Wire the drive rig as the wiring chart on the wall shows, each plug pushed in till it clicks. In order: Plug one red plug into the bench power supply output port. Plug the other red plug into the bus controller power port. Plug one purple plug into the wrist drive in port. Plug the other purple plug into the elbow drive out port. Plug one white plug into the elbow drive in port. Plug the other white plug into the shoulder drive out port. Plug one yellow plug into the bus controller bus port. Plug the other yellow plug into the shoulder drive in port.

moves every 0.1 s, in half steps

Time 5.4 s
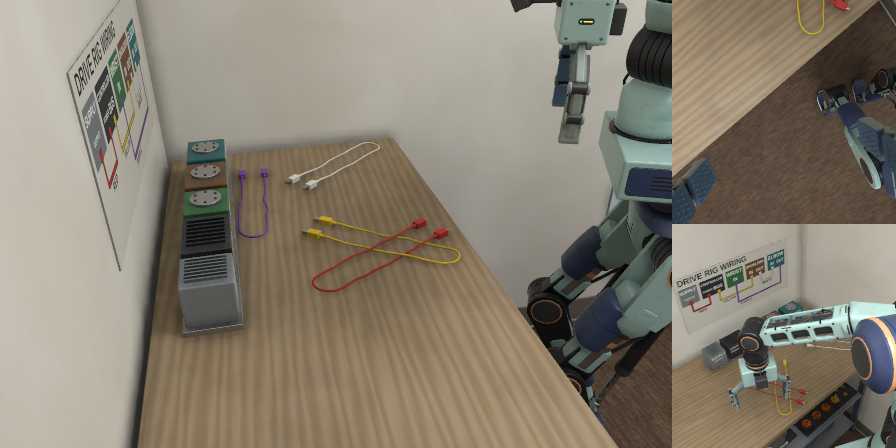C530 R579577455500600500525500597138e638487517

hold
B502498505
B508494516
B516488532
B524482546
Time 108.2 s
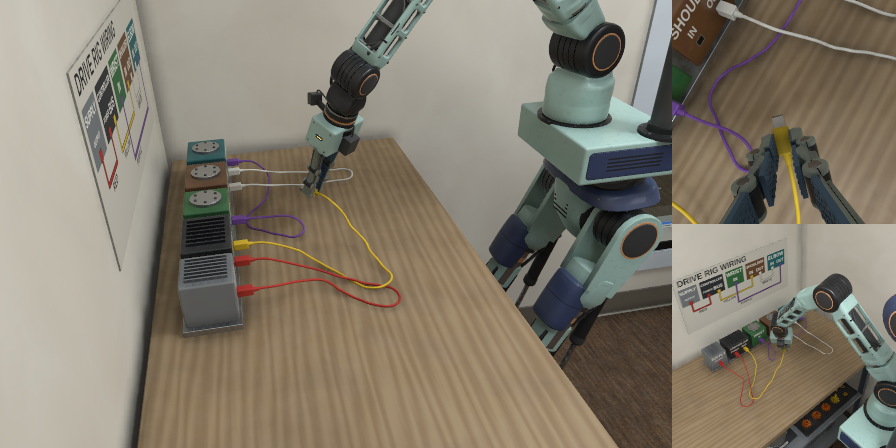C530 R482636531467591525560499580015e565511527

R457488530499462502500
R458492529497462501500
R461494528498462499500
R458498529500462500500
R457502530499462502500
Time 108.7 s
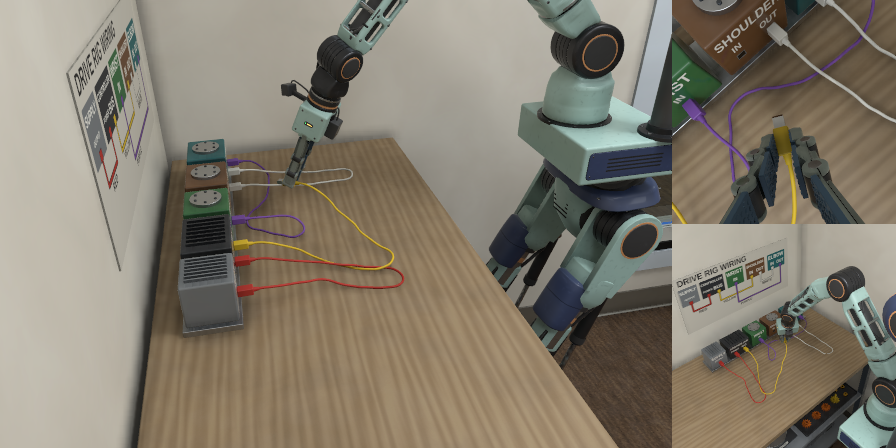C530 R471635539461591512528499596015e561511544

R459508527497462501500
R458512524498462499500
R457518519500462500500
R454524512499462502500
R454528503499470502500
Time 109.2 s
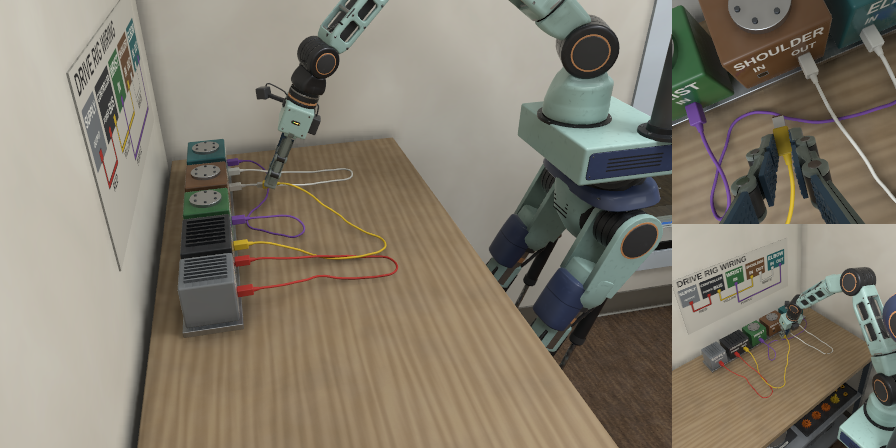C530 R459639545460591497493500600015e553520564

R456528495499478502500
R459522490499486502500
R463514492
R477506496500500500500
hold
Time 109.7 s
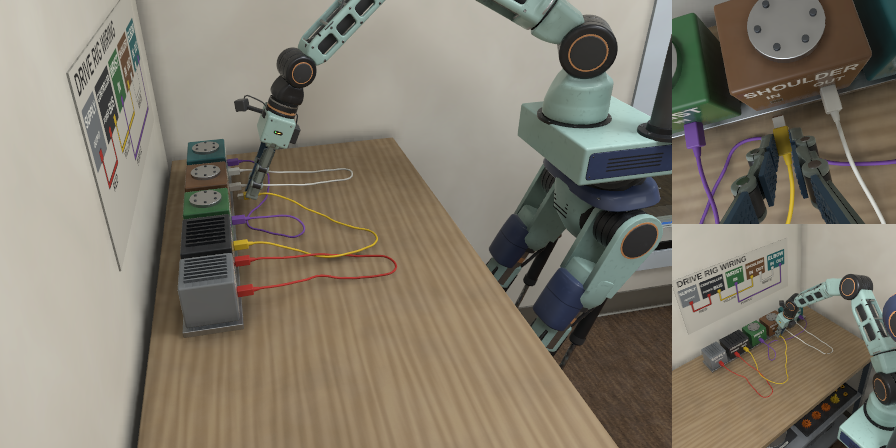C530 R449644544460591492481500598015e547531569

hold
hold
R495502501
R489504503
R487504502
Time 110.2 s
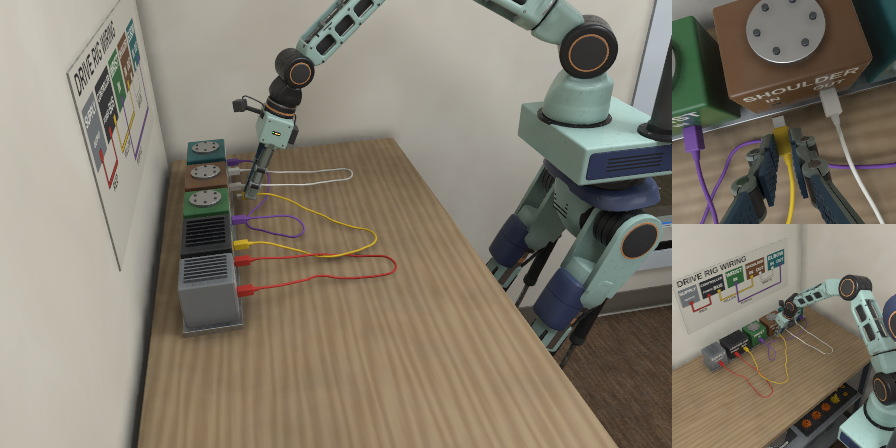C530 R448644544460591493482500598015e546532569

R488502497
R490500497
R489500498
R489500498
R488500497
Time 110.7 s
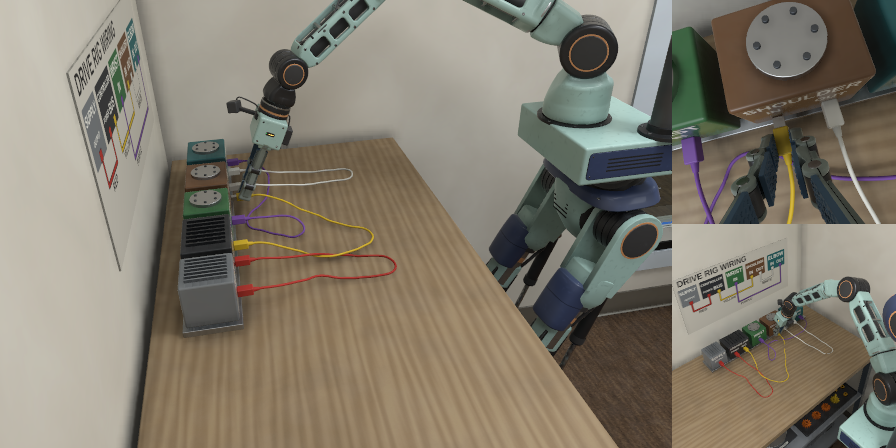C530 R445644544460591492482500598015e545535569

hold
hold
hold
R492498498501500503500
R483498497500500504500
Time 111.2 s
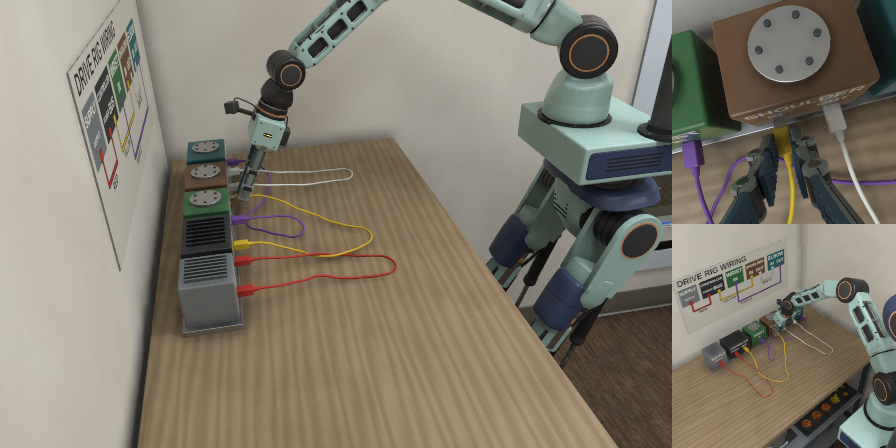C530 R444645544460592493482500598015e544536568

R477498496
R477498496499500506500
R477498496
hold
hold
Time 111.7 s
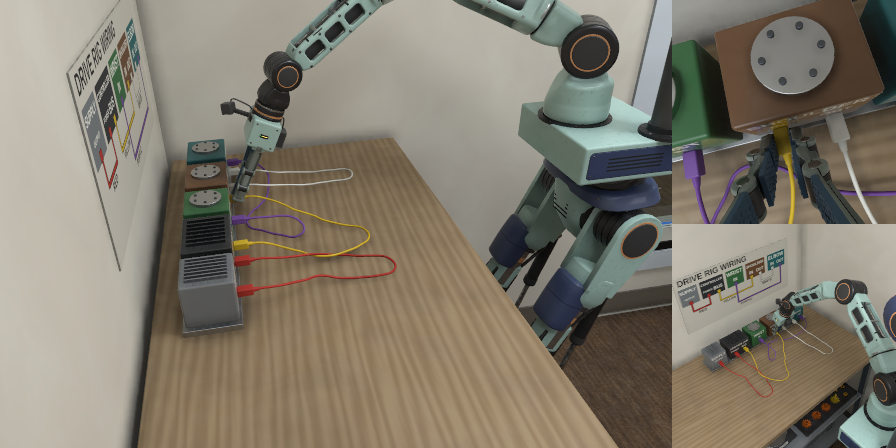C530 R442645543459591493482500598015e543537567

R497496501499500502500e501500510
R506496501500500500500
R508496502
hold
R506496501499500497500
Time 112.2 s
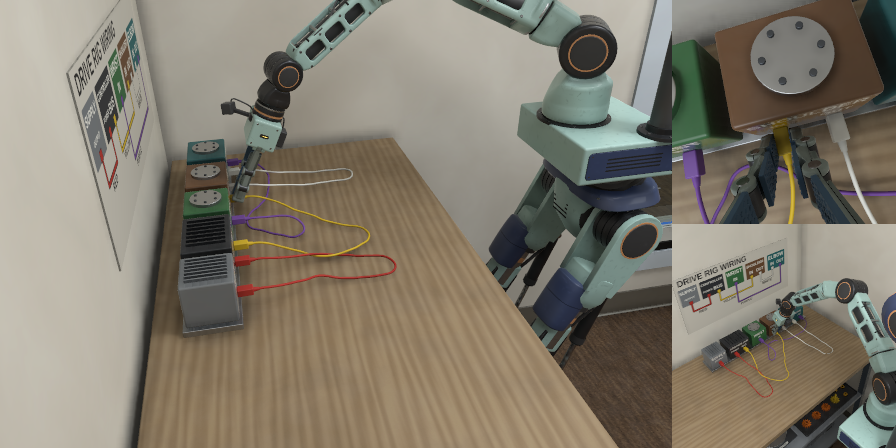C530 R442645543459591493482500598015e543537569

hold
hold
R506496501500500500513
hold
hold
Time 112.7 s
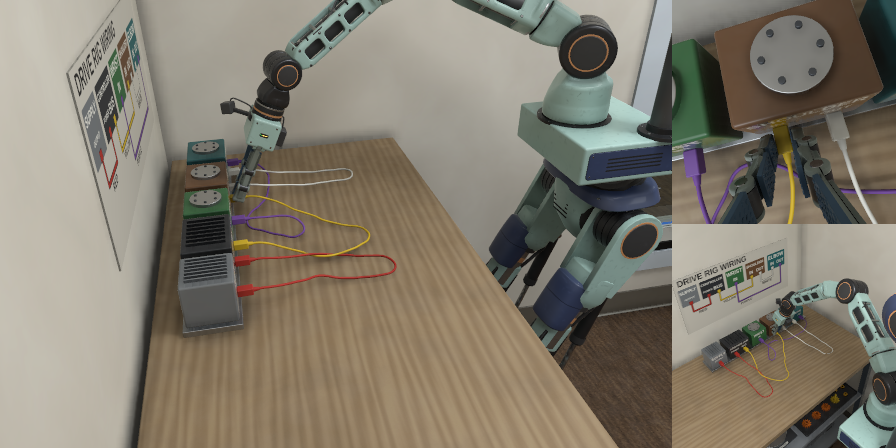C530 R442644543460591492482500598022e543537569

hold
R502498501
R509478501
R516454500
R525436496
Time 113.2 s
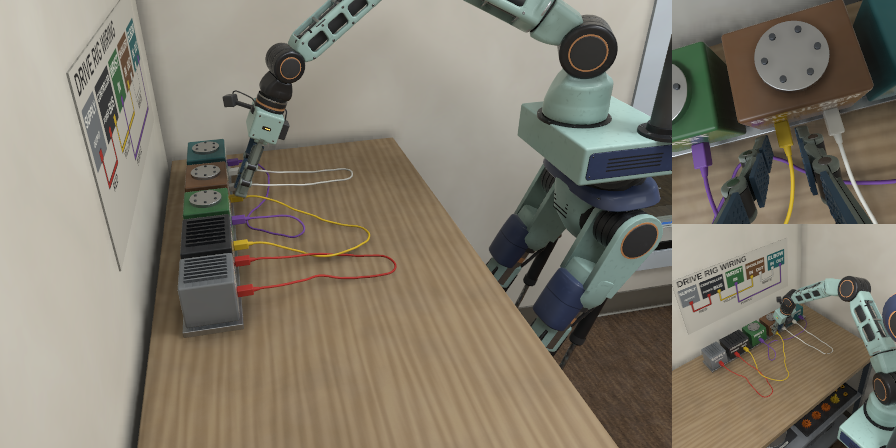C530 R444639543460591492482500598028e546533569

R532424493
R540418484500498500500
R547414474500498500532
R553416464500498500500
R555422458500498500500
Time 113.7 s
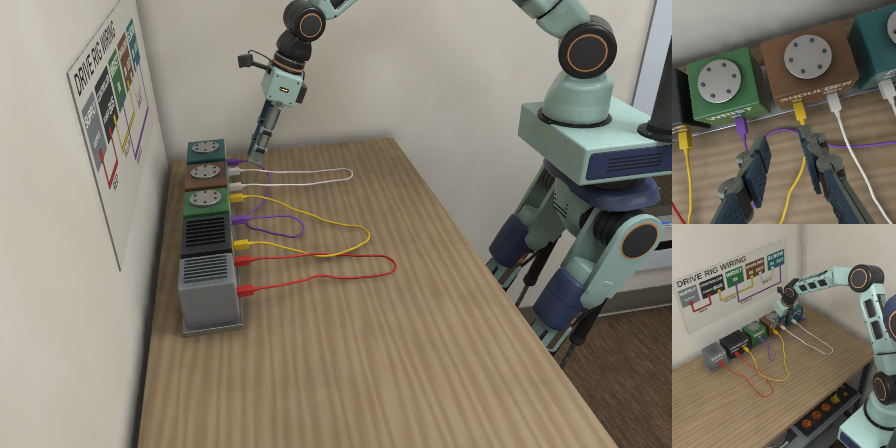C530 R455618538459591492481500598038e559515568

R557424454500496500500
R555428453
R551434456e549458487
R543446462
R525470480
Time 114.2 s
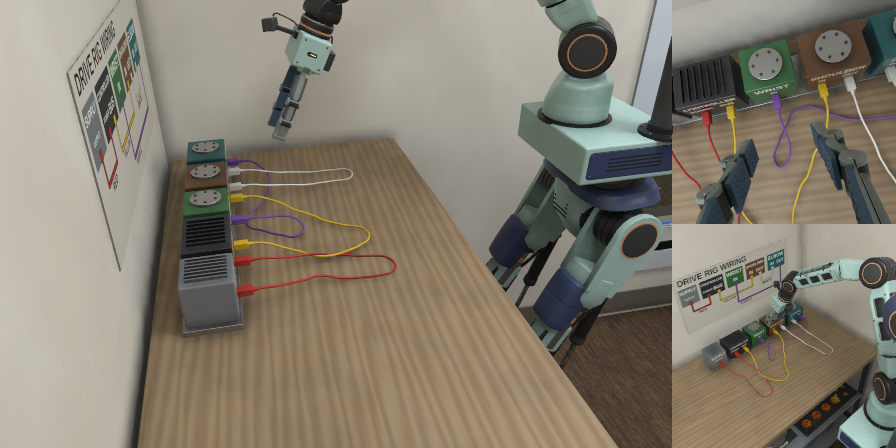C530 R469599526458590491479500598060e573501563

R507490492500498500500
hold
hold
hold
hold
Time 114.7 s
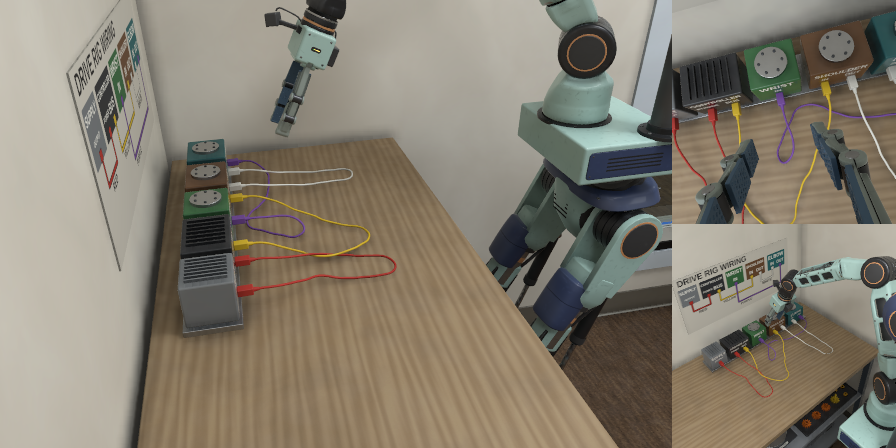C530 R470598525458590491478500598060e574501563

hold
hold
hold
hold
hold
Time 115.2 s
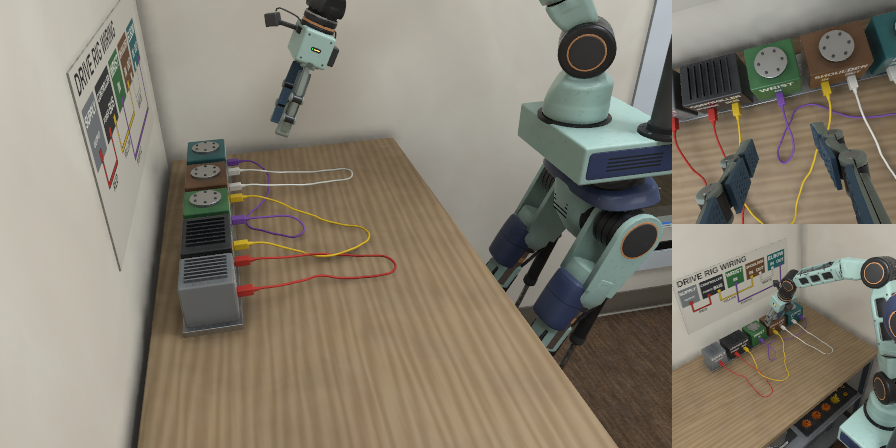C530 R470598525458590491478500598060e574501563

done
